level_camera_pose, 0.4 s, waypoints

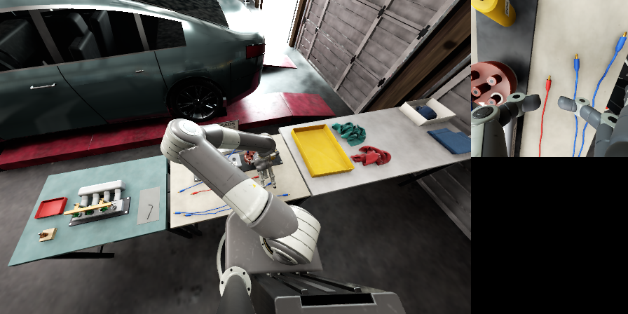R 150 852 445, 6 100 4, 34 1 -94, 26, tips 0 -26 158, 30 125 157, 0 24 160, -30 125 157. Base. Camera 1686, 0 84 54, 100 0 0
R537713361506600504534501406026t500500500i500500500m500500500r500500500 B500500500

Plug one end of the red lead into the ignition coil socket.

R536724361515599500541494409026r500501500
